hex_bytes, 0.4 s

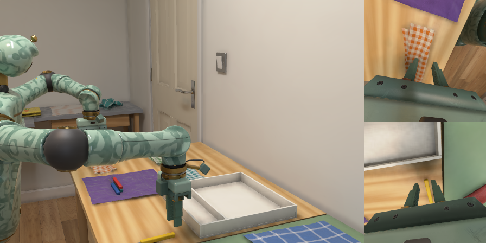R -25 470 948, 0 100 -1, 45 -1 -89, 31. L -367 432 1509, 0 100 0, -92 -1 -39, 35. Base. Camera 521, 0 21 98, 100 1 0

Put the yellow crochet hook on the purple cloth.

7FC7FF8168007FF80EB7F800800800800800800AE4800800800
